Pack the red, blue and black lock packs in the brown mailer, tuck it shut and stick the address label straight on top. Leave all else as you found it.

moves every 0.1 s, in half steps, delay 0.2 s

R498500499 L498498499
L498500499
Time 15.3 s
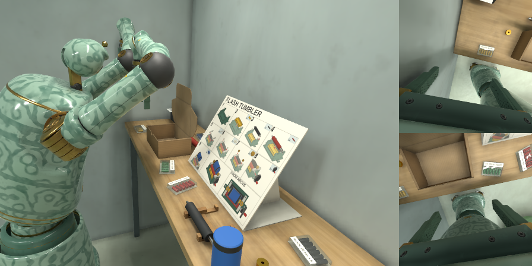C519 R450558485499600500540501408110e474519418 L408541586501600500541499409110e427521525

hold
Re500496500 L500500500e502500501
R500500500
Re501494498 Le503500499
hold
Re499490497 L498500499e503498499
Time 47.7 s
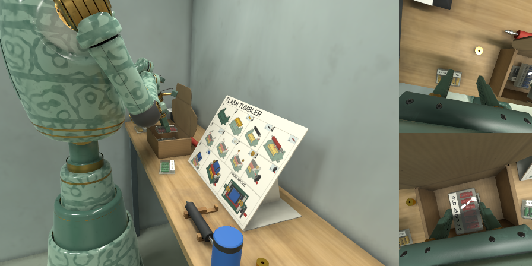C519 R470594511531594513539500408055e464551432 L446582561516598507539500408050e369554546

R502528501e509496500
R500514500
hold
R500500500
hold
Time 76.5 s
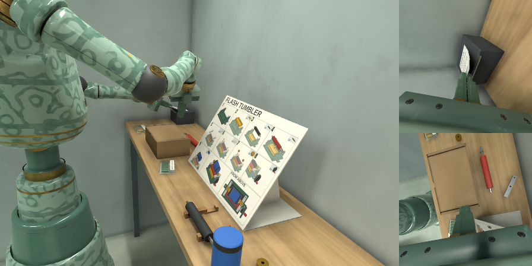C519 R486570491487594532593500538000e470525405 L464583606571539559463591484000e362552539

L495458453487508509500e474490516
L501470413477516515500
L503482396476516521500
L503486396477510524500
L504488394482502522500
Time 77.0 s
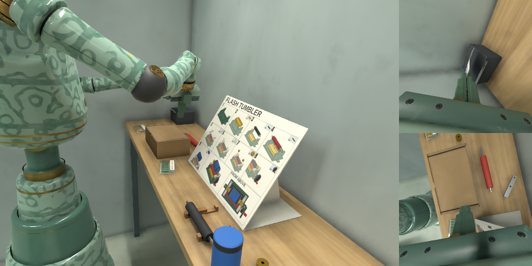C519 R486570491487594532593500538000e470525405 L462570591571551548454586477000e354549543

L504490390489498521500
L502492385497492519500e547536425
L503492383504490515500
L504494381512488508500
L506496382516488499500
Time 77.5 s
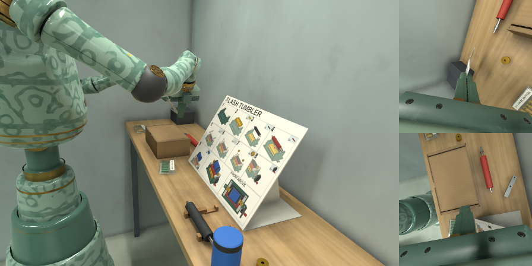C519 R486570491487594532593500538000e470525405 L463567561559569543439572468000e364556528

L506498382517490493500
L504502381518494487500
L500510384517500479500
L500518386514504476500
L497520391511508474500e475502478
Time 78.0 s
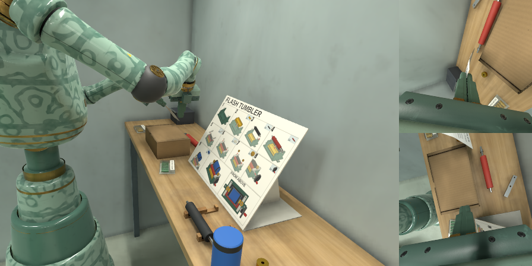C519 R486570491487594532593500538000e470525405 L464567529558558557446580474000e364560507

L497518404508510475500e480500490
L499512444505508485500
L499504484
L499500502500500500500
hold
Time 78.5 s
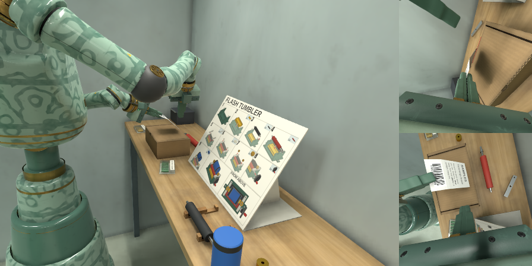C519 R486570491487594532593500538000e470525405 L464572506571541558461591484000e360561504

L499502502
L496518503
R499500502 L496534504
R496508512 L494540504
R495518524 L492538503
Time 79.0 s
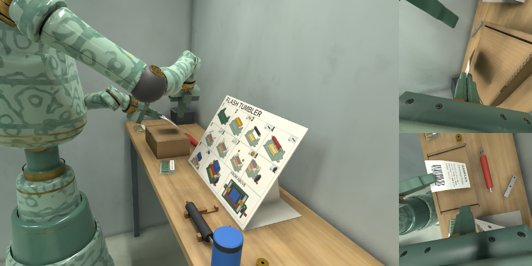C519 R486570491487594532593500538000e470525405 L464575507570541558461591484000e359561504

R492530538 L491532500
R488538550500498500500 L490528497
R485542555 L490528497499500502500
R485544555 L490528497498500504500
R487544552501500498500 L492528498497500505500
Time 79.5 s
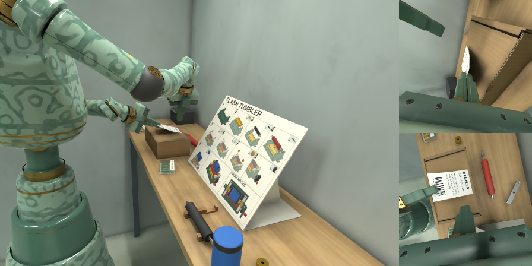C519 R484576499486594532592501538000e467527413 L462583507570541558461591484000e357561505

R490542546 L495526497496500507500
R492536534 L498516499
R495530518
R497530510 L498508499
R498528508
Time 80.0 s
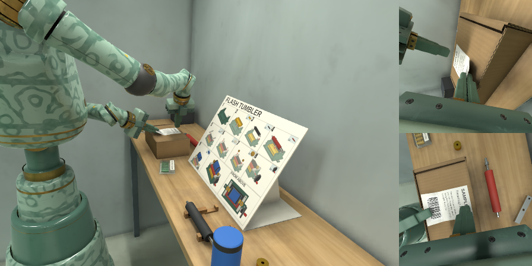C519 R480589512486594532592500539000e459526430 L461589507569544558458589482000e357561505

R498516504
hold
R500506500
hold
L498508499497500505510
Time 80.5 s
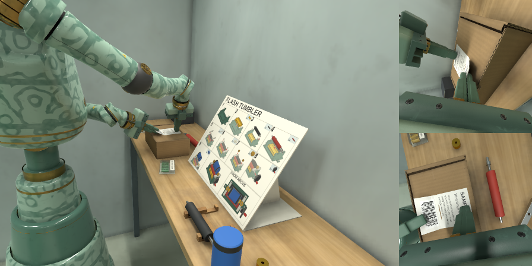C519 R480592513487594532592500539000e457526432 L461589507569543558459589482000e357561505

L500504500497500505508
L503502499498500504512
L504498500
L502500501
hold
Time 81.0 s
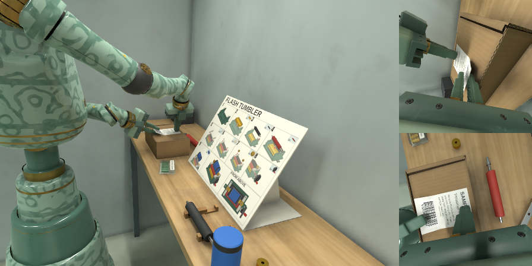C519 R480592513487594532592500539000e457526432 L461589507569544558458589482012e357561505

L500500500
L489498495
L475494492e480500504
R500502500 L463482506
R498496499 L461468529500500500505
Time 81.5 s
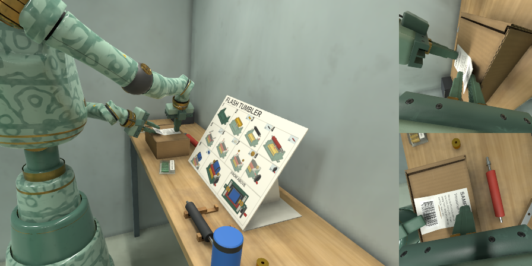C519 R480592513487594532592500539000e457526432 L459588506568545557457588482014e355561505

R492490498 L458458553
R483484494 L459454573500498500518
R472490488 L460460588
R468502484 L462470593500500500518e458474575
R479512489 L463474596e459466580
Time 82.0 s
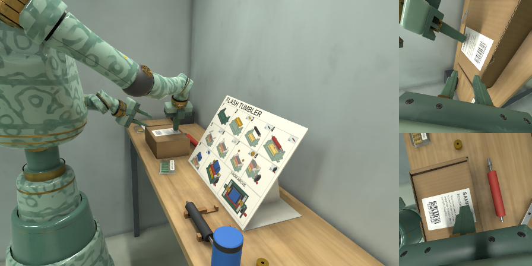C519 R477590513487594532592500539000e458529427 L448578519568546557457588481037e342558516

R492516498 L468476589e462464571
R497508501 L479486554e477478540
R498498499 L494494517e495494511
R497488496 Le501500498
R490482493
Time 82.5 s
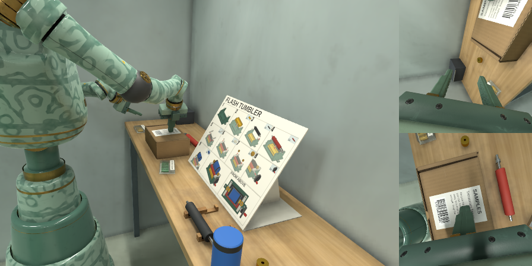C519 R474593511487594532592500539000e458531425 L440573539569546556457588481055e334551531

R472488488
R461500485
R472512488
R491520495
R499512502
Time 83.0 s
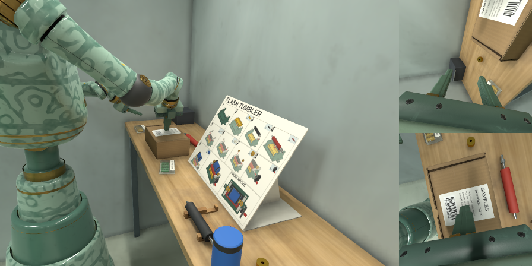C519 R468591508487594532592499539000e458534420 L440573539569546557457588481055e334551531

R499500502
R498488499
R494480495
R472484488
R455496482
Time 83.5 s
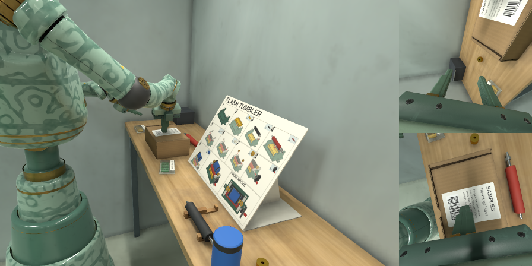C519 R467591508487594532592500539000e458534420 L440573539568546557457588481055e334551531

R469512486
R489522495
R498518499
hold
hold
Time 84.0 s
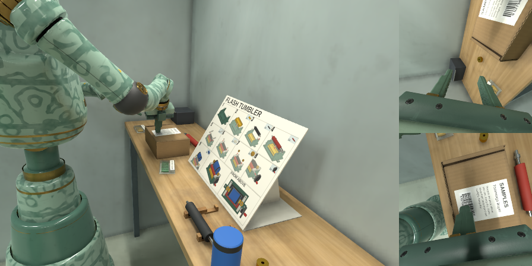C519 R461593505487594532592500539000e456537416 L440573539568546557457588481055e334551531

R505460489
R513420475500500500522
R524414456
R532426442500500500531
R541434433
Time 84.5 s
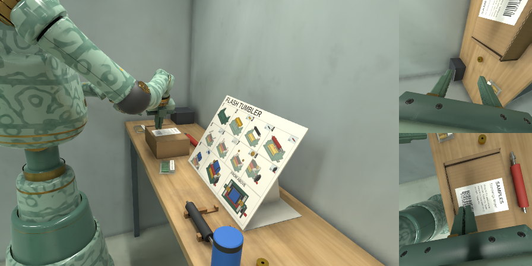C519 R463582502487594532592499539022e462534410 L440573539569546557457588481055e334551531

R545440429499498502528
R547442425
R542446430
R526466457
R510488485
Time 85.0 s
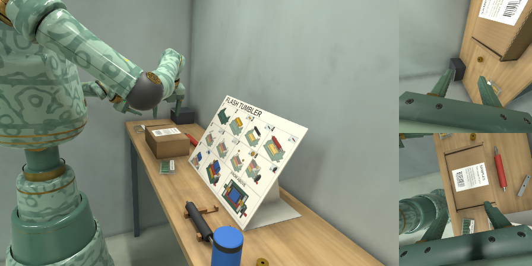C519 R473567485487594532592499539077e470528396 L440573539569546557457588481055e334551531

R501496498498500499500
hold
hold
hold
hold
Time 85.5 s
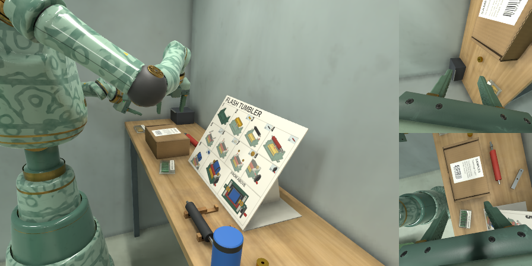C519 R477562479487594532592500539077e472525392 L440573539568546557457588481055e334551531

hold
hold
hold
hold
hold
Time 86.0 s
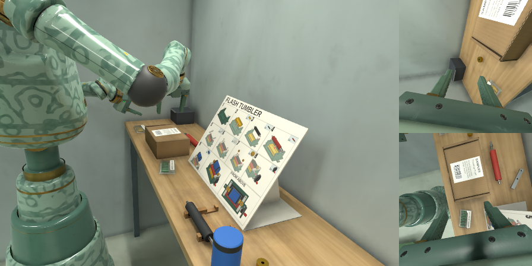C519 R477562479487594532592500539077e472525392 L440573539568546557457588481055e334551531

hold
hold
hold
hold
hold
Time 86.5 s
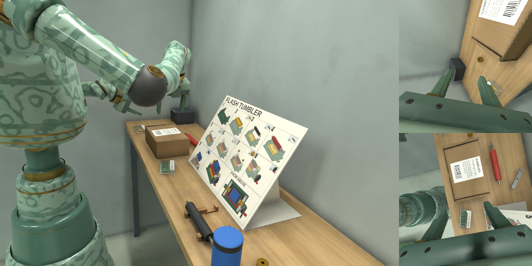C519 R477562479487594532592500539077e472525392 L440573539568546557457588481055e334551531

done
